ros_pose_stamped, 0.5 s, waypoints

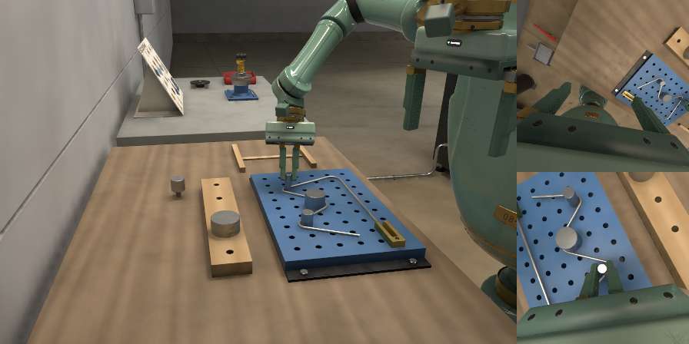R 282 -430 54, 27 37 -89, 82 -58 1, 15. L 350 -3 281, 0 0 -100, 0 -100 0, 110. Base. Camera 818 303 436, -49 -79 -38, -85 53 0
right_pose: {position: {x: 0.2821, y: -0.4301, z: 0.0542}, orientation: {x: -0.862, y: -0.447, z: -0.213, w: 0.106}}
right_gripper: {position: 0.0146}
left_pose: {position: {x: 0.3496, y: -0.0032, z: 0.2807}, orientation: {x: -1.000, y: 0.000, z: 0.000, w: 0.000}}
left_gripper: {position: 0.1100}
base: {forward: 0.0000, left: 0.0000, turn_left: 0.000}

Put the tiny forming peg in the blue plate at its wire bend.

right_pose: {position: {x: 0.2821, y: -0.4301, z: 0.0402}, orientation: {x: -0.862, y: -0.447, z: -0.213, w: 0.105}}
right_gripper: {position: 0.0000}
left_pose: {position: {x: 0.3495, y: -0.0035, z: 0.2796}, orientation: {x: -1.000, y: 0.000, z: 0.000, w: 0.000}}
base: {forward: -0.0001, left: 0.0002, turn_left: 0.001}
